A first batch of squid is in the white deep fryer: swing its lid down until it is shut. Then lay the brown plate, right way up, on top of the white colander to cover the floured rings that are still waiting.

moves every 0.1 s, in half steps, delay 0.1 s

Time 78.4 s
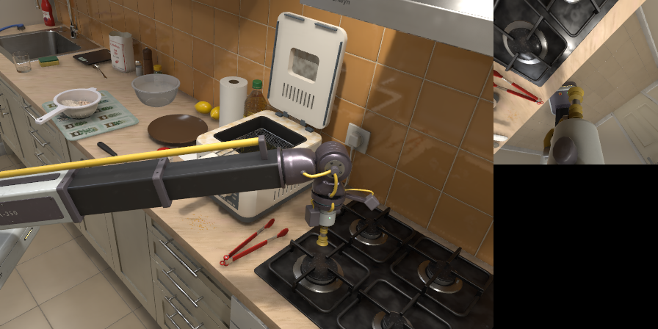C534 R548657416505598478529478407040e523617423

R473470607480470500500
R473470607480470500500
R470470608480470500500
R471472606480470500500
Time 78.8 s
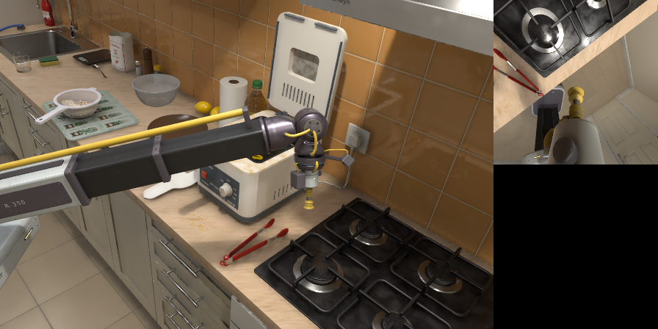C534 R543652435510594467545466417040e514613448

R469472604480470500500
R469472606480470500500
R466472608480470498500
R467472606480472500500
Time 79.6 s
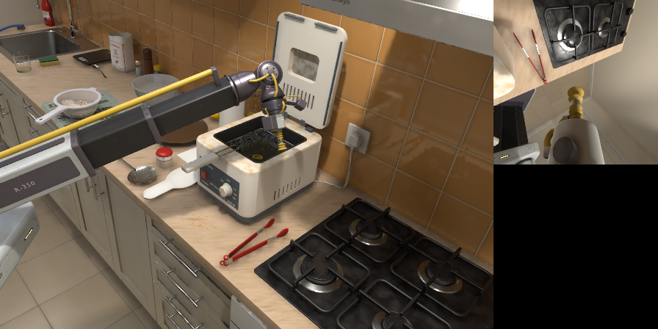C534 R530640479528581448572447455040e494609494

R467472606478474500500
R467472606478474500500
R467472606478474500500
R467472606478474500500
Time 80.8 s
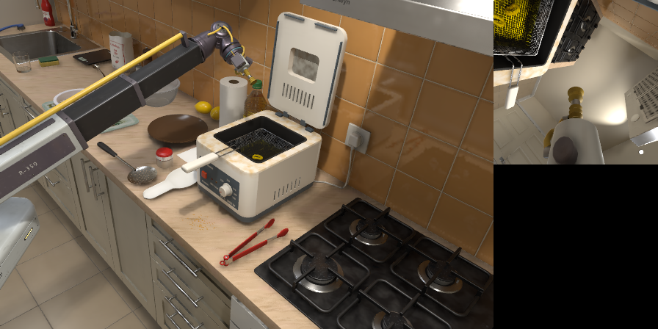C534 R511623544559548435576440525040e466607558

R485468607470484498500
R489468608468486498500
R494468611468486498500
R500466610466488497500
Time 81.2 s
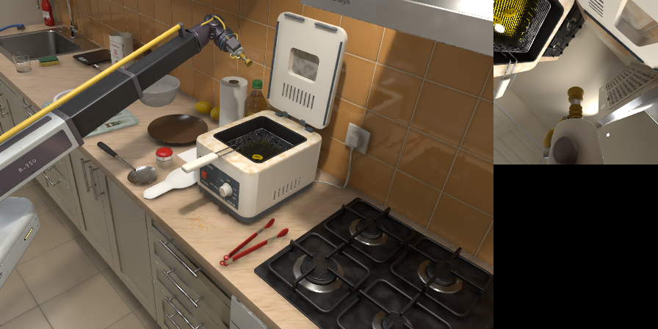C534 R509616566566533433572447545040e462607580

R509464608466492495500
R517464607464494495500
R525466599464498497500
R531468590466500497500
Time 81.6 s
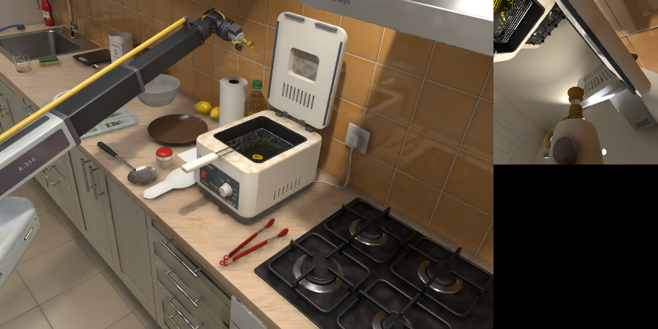C534 R511609588570514430569458560040e464608602

R534470574470502496500
R534476556476502497500
R524484533484502499500
hold
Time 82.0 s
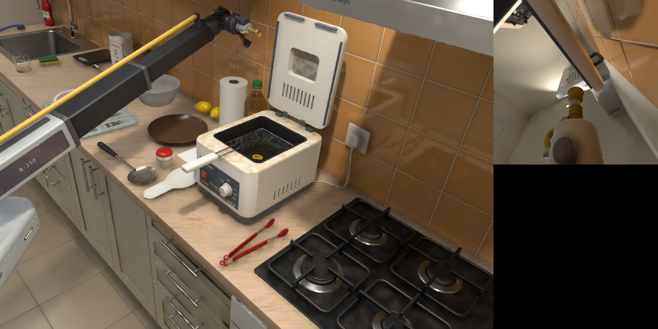C534 R518604601569500427569468565040e470609616

R502498500
hold
hold
R518502491500500500460
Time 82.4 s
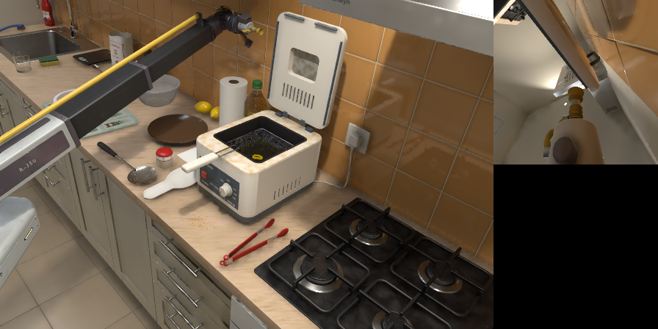C534 R518604601569500427569469565040e471609616

R536504483
R549506477
R548504475
R538502475
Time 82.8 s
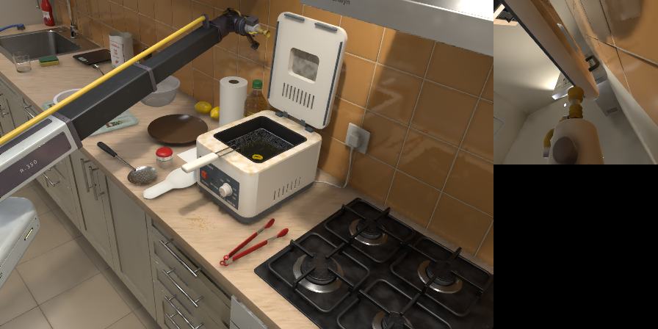C534 R526605597569500427569469565000e478610612

R529500475
R518500481
R515500485
R513500484
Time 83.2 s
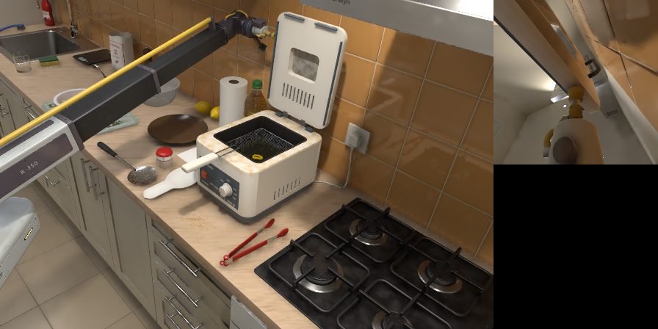C534 R531605593569500427569469565000e483610609

R513500486
hold
R505500493
hold
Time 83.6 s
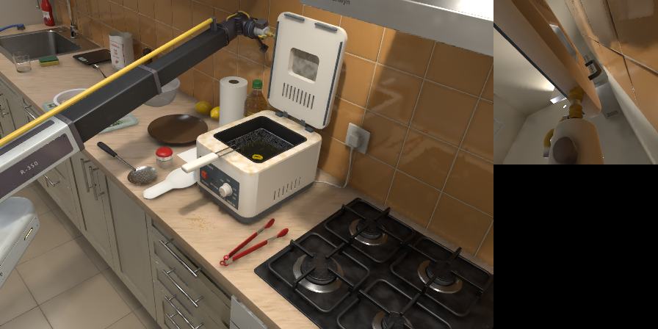C534 R532605592569500427569469565000e484610608

hold
R489498482507500493500
R474498468513500486500
R456500453520500480500
R447502449523500476500
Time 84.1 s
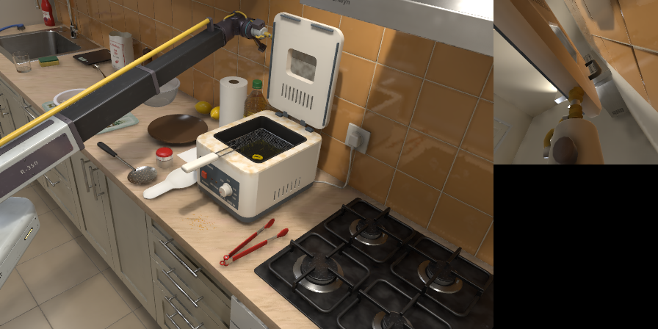C534 R527605587569500428566458563000e479610603

R442508444525500474500
R438514441526500473500
R439520439526502473500
R440526441526502473500
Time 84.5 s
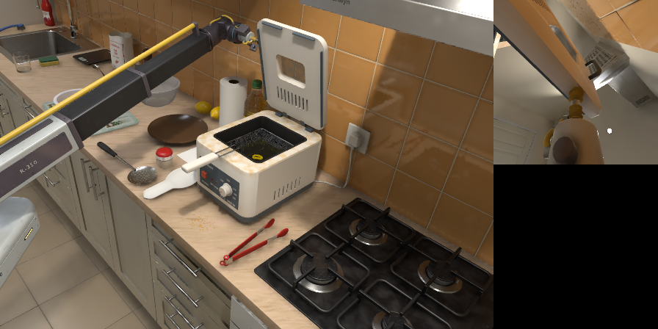C534 R515607576569500427556436553000e467613592

R442532444526500473500
R444536444526500471500
R447540447526500473500
R451544449526500473500
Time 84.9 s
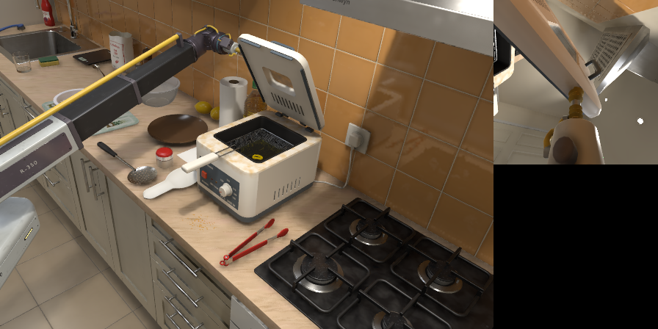C534 R504614565569500427540417539000e456620580

R451550451526500473500
R454556454526500473500
R457558459528500473500
R459562461528500473500
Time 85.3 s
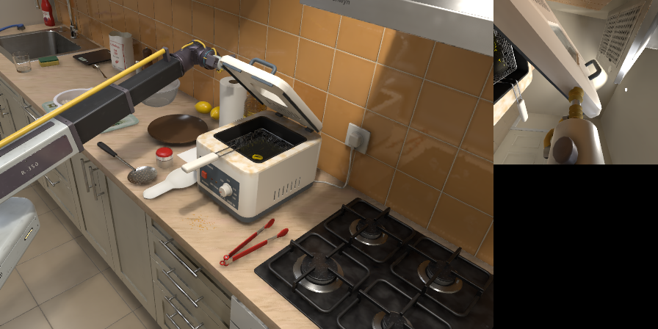C534 R494625556569500427522405521000e446630571

R462566464526500473500
R466570467526500473500
R469574469526500473500
R474574475526500473500
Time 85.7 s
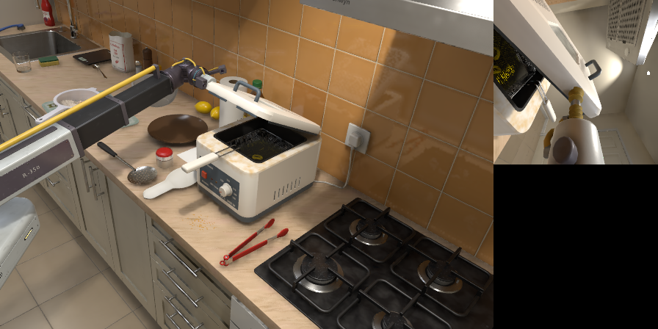C534 R487640549569500427503400503000e439643564

R478576477525500474500
R481574482525500474500
R486568487523500478500
R490558490518500481500
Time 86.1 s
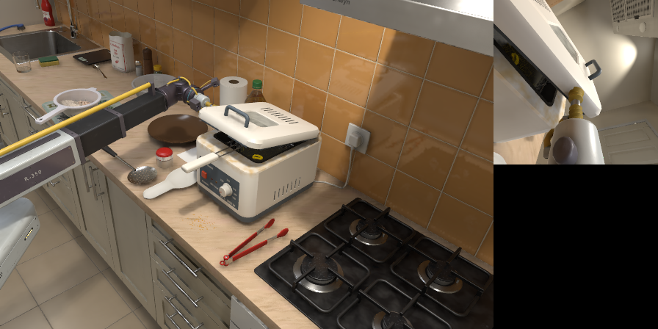C534 R483655546569500427484402485000e435656560

R493544493515500485500
R495532495510500490500
R496516497505500495500
R498506498
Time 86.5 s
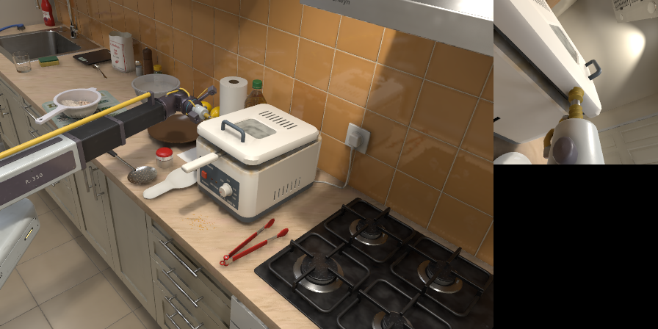C534 R483662545569500427476405478000e435662560

hold
hold
R496500501504502503530
R491498504507502505500
R485494511513502509500
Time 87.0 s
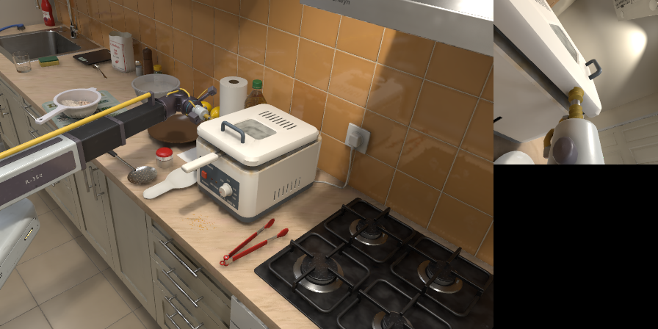C534 R483662545568502427477406476000e435661560

R480490518518502514500
R483486515523500517500
R489486506526500522500
R493482495530500522500
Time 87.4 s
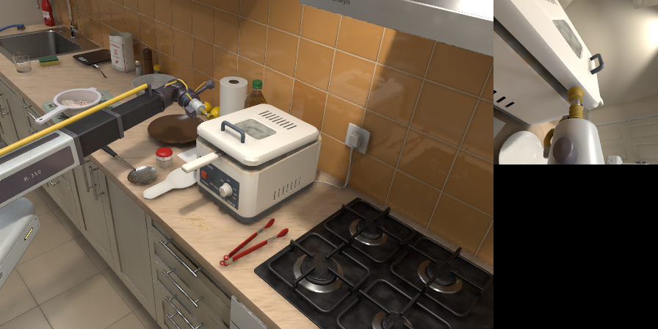C534 R479660548566521428487408462040e432651562

R496480487532500523500
R500480482532500523500
R497480483532500523500
R497480483534498523500
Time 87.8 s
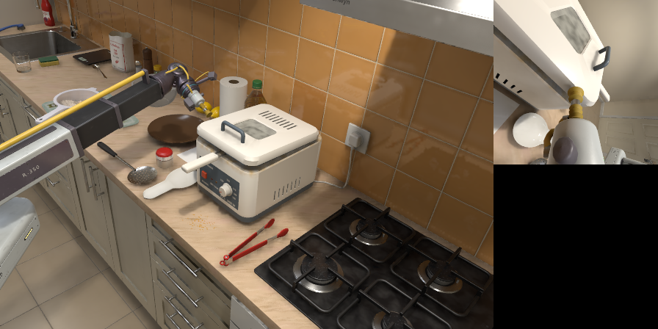C534 R478656545561547436502418442040e434637556

R500480482534498523500
R500482480532500523500
R502486482532500525500
R502490482532502525500
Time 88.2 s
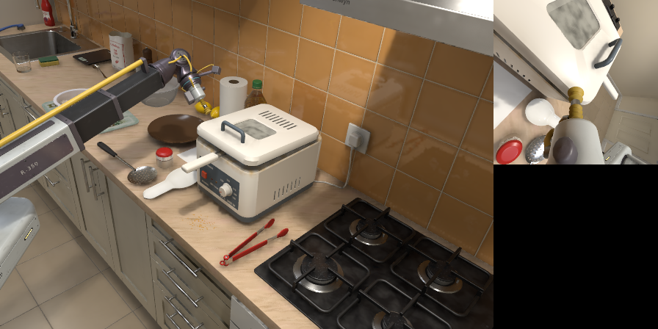C534 R478652541551570450514435425040e438625547

R502492480532502525500
R502496480529502526500
R502498478529502526500
R504502478529502526500
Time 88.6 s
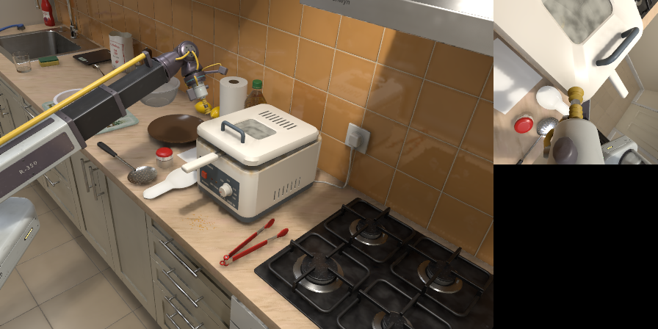C534 R479651537536587466523456413040e444617536

R507504477529502528500
R507506477527502530500
R507506477527504530500
R506508479525504527500
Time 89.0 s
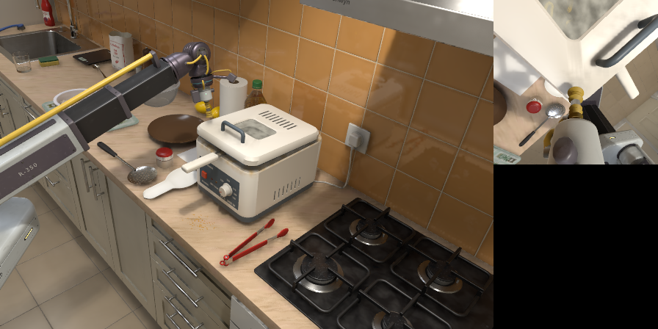C534 R480652533517597484528479406040e454613525

R504508480524502525500
R503510484520500520500
R503514486515500515500
R502522492508502510500
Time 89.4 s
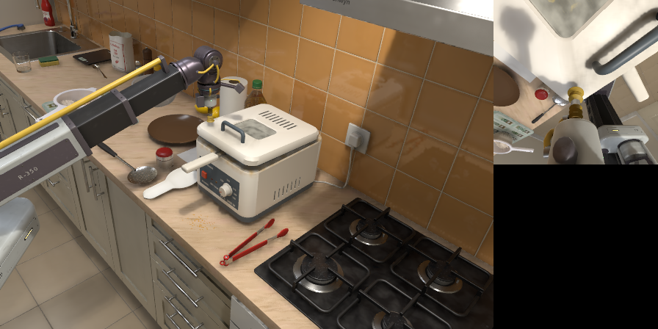C534 R481655529502600498529497404040e460614516

R501532496505502505500
R500538498
R500540500
R500538500
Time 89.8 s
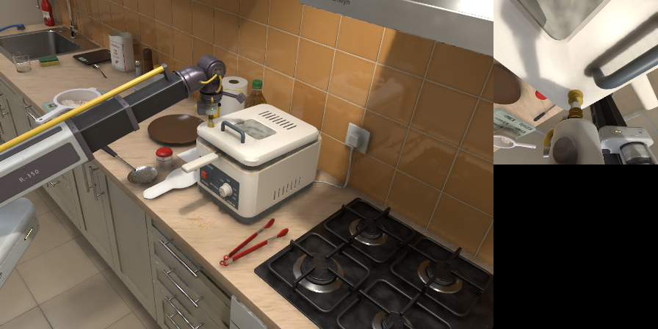C534 R481661529500600500528500404040e461620515

R500538500
R500534500
R502526500
hold
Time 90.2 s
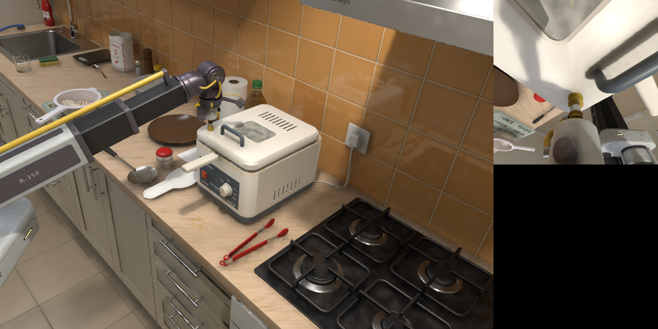C534 R481664529500600500528500404040e461622515

hold
R502486502
R501454506500498500500
R493438523500486498500
R482446539503474496500
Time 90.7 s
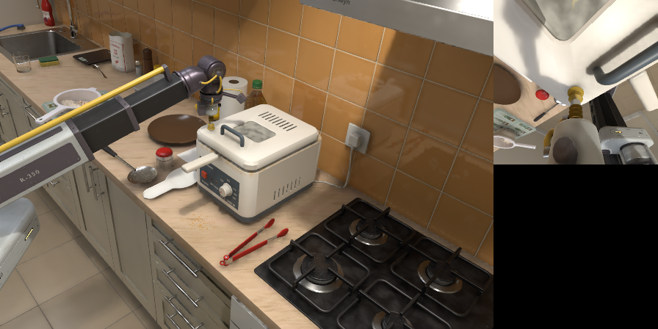C534 R480657530500600501531500405040e461616516

R477466555503468495500
R476480560503464495500
R473492564503462495500
R473500566501462496500
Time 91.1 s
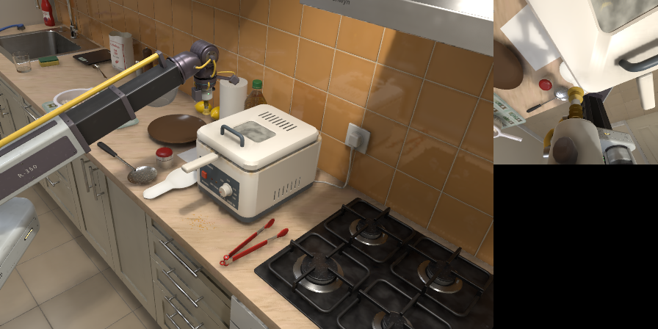C534 R475652542504600503554501416040e455611525

R473506566501462496500
R473512566500462498500
R473520566500462498500
R471524566498462500500
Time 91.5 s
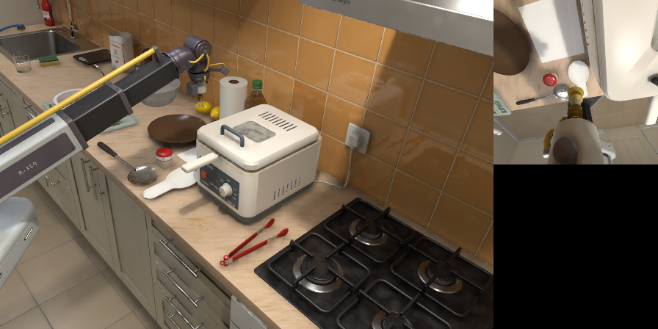C534 R470654556505600504574499433040e450613537

R471528566498462500500
R471532566498462500500
R473536566498462500500
R472540568498462502500
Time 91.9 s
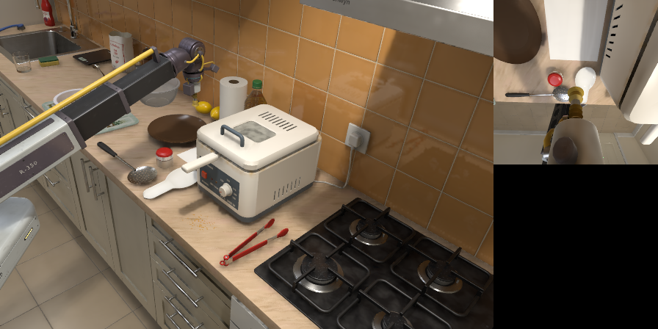C534 R464660569504600504589498455040e446619549

R470542567498462502500
R470544567498464502500
R470546567498462502500
R470548567498462502500
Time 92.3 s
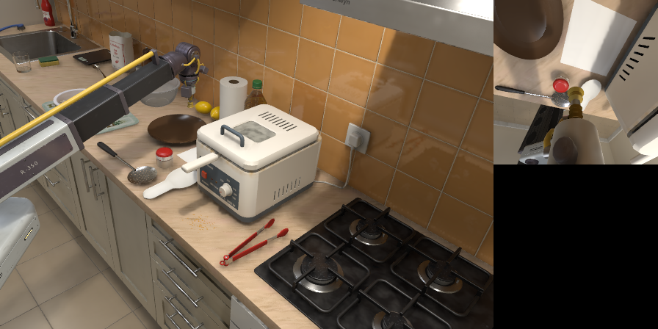C534 R458669583502600502598498480040e442626562

R470548567498462502500
R470546567498464502500
R470548569498462502500
R470548567500462500500
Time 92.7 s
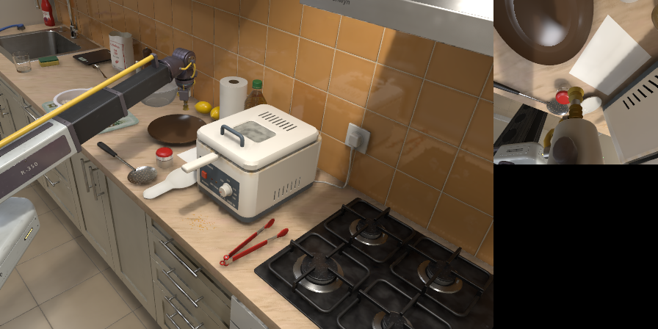C534 R451679597501600501600499507040e437635576

R470546567500462500500
R470544567500462502500
R470544569498462502500
R470542567498462500500
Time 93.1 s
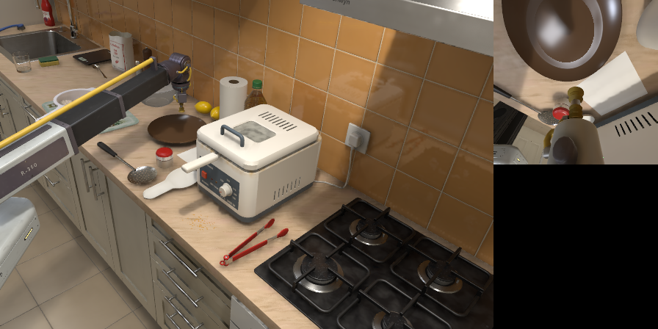C534 R445689611500600500594500533040e433643589

R473534564500466500500
R477528557500470500500
R481522545500474500500
R483516535502478500500
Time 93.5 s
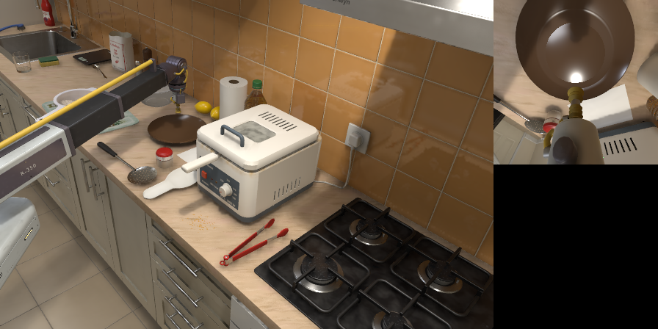C534 R440695623500600499585500553040e429648601

R490508518502488500500
R496502507
hold
R500500500
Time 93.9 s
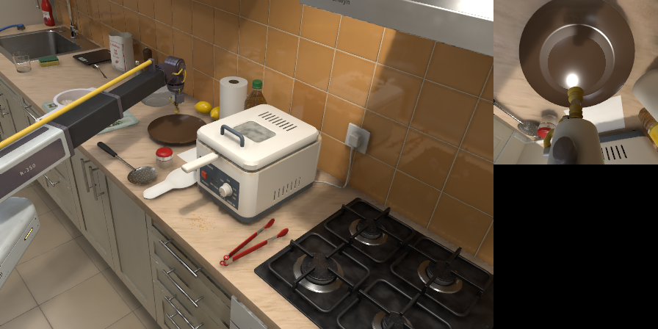C534 R439696625500600500582500558040e428649603

hold
R500514500500500500460
R502538500
R502562500
R502576500
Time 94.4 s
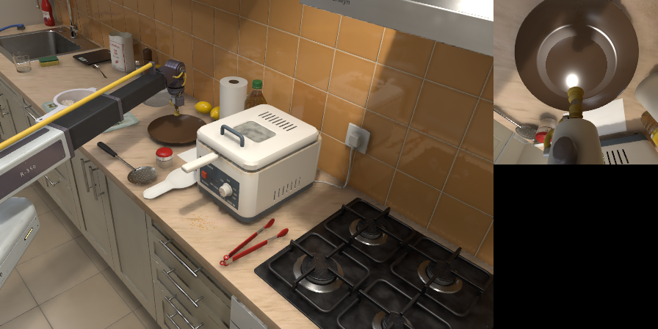C534 R439703625500600500582500558000e428655603

R500574500
R500564500
R500548500
R502534500
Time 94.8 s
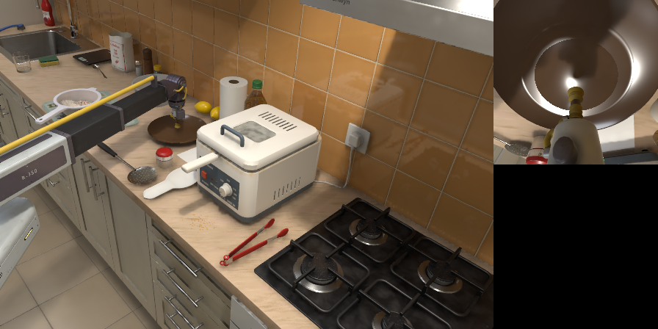C534 R439716625500600500582500558000e428667603

R502524500
R500522500
R500516500
R500508500
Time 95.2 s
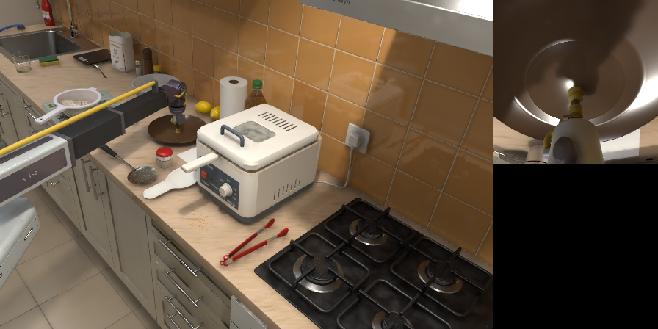C534 R440720626500600500582500558000e428671603

hold
hold
R500490500
R500470500
R498440500
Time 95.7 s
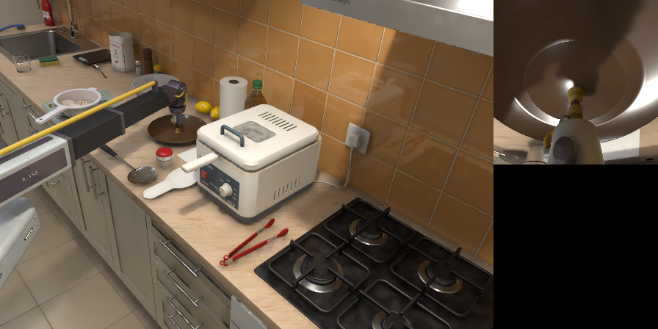C534 R440719626500600500582500558000e428669603

R498416498
R496396501
R491386502
R475384505500496500500
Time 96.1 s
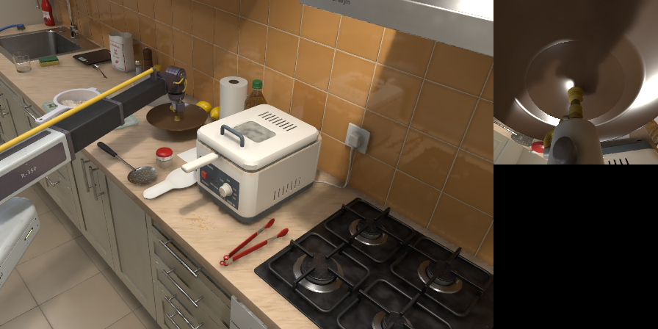C534 R439700626500600500582500558000e427653604

R457394510500494500500
R434412515500492500500
R415432520500490500500
R397456524500486500500
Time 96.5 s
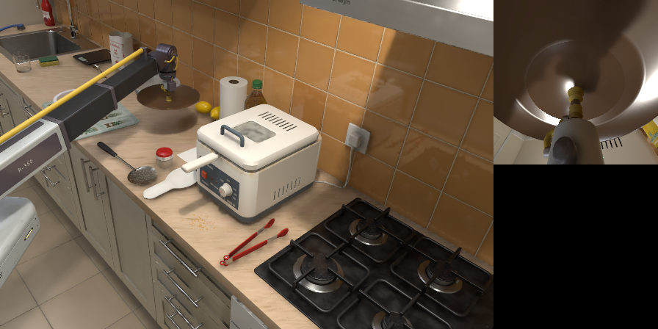C534 R426682629500600500578500562000e416637606

R393476526500486500500
R389490527500484500500
R387496526500484500500
R387500526500484500500
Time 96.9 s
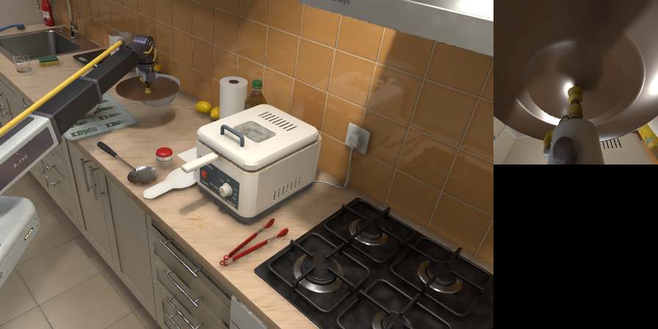C534 R404680634500600500571500570000e396635611

R389502527500486502500
R389500527500486502500
R387500526500486500500
R389500527502486500500
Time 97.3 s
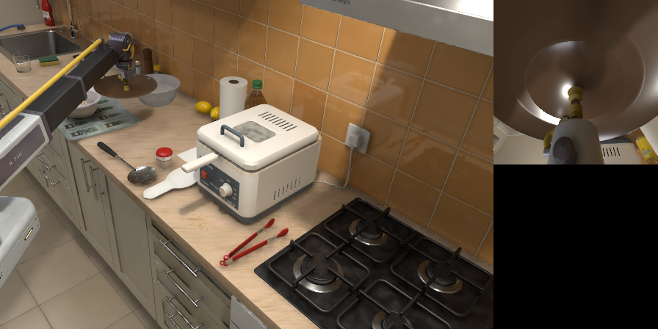C534 R381681640500600499563500577000e376636616

R389500527502484500500
R389500527500484500500
R387500526500486500500
R387500526500486500500
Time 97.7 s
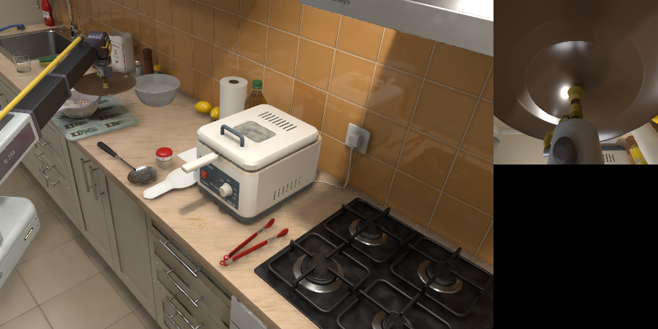C534 R358682646500600500555500584000e355637621

R389500527500486502500
R399500525500486502500
R410500521500488500500
R427498516500490500500
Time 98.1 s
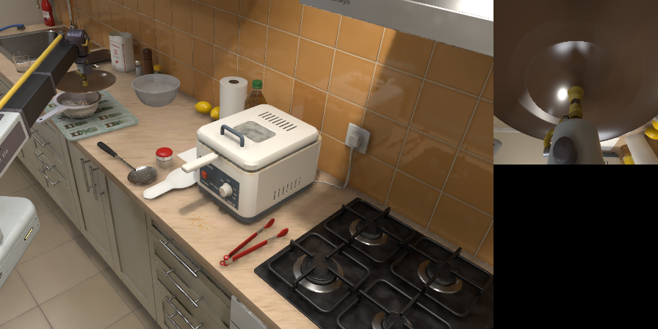C534 R337683651500600500546500589000e337637626

R445496511500492500500
R470496506
R489496502
hold
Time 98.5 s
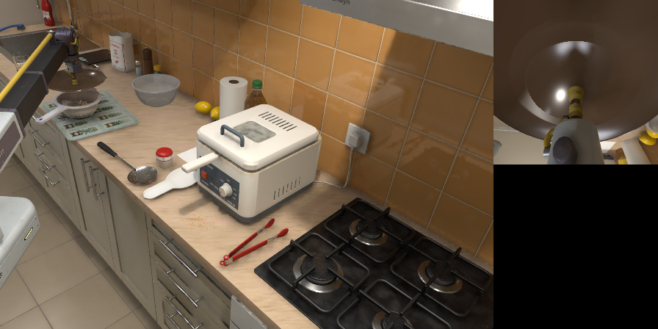C534 R329683653500600500543500590000e330637628

hold
hold
hold
R500494498
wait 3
R500514498
R500534500
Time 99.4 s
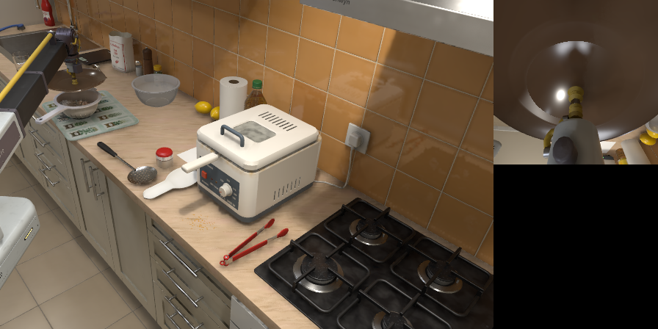C534 R329684652500600500543500590000e330638628

R500548500
R500548500
R500540498
R500530500
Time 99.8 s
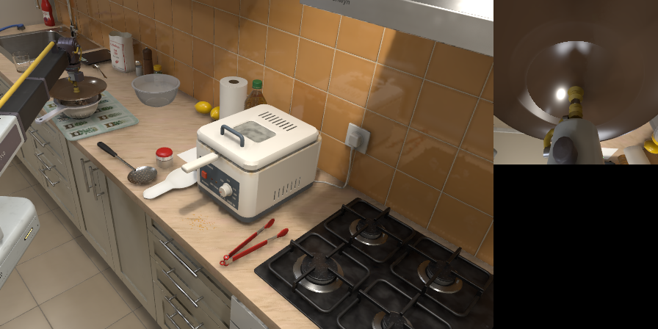C534 R329694653500600500543500590000e330648628

R500516500
R500510500
R500508498
R500508498
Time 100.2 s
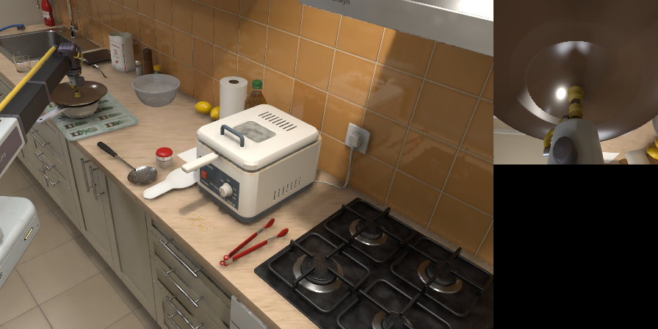C534 R330698653500600500543500590000e330651628

R498504498
hold
hold
R500498500
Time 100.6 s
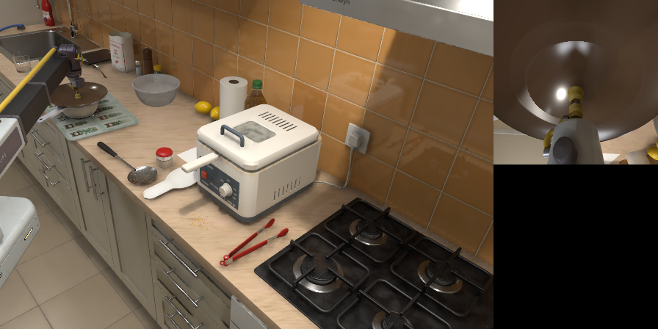C534 R329699653500600500543500590000e330652628

hold
R500500500500500500530
R500492500
R500480500
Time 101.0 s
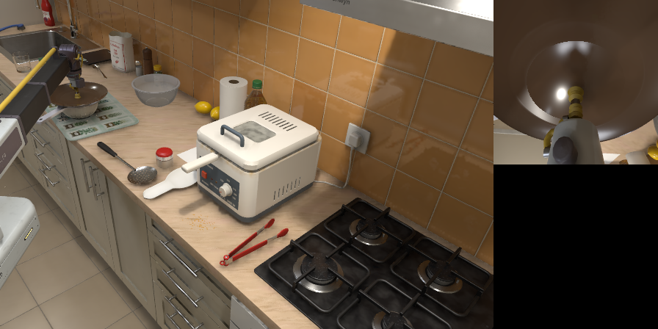C534 R329699653500600500543500590040e330652628

R500460500
R500446498
R500430492
R500416482
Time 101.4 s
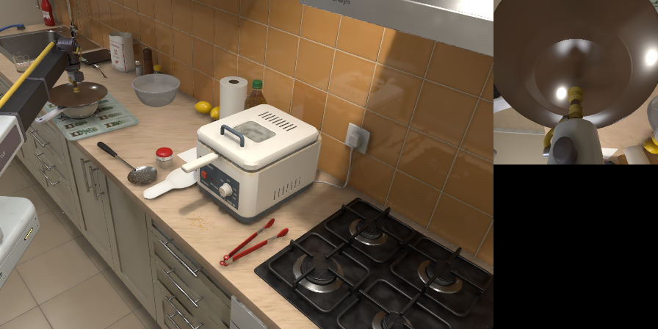C534 R329688652500600500543500590040e330642627

R500416467
R502422460
R502438460
R500452467
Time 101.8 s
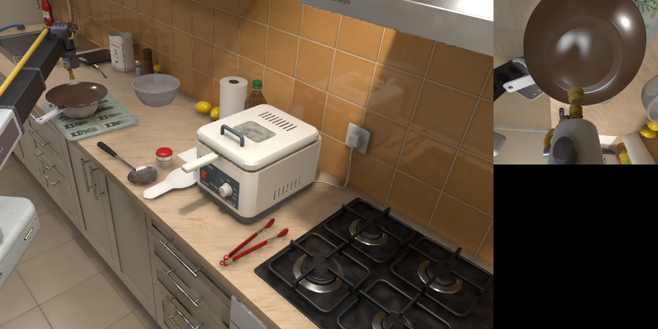C534 R330673645500600500543500590040e330629621

R500472480
hold
hold
hold
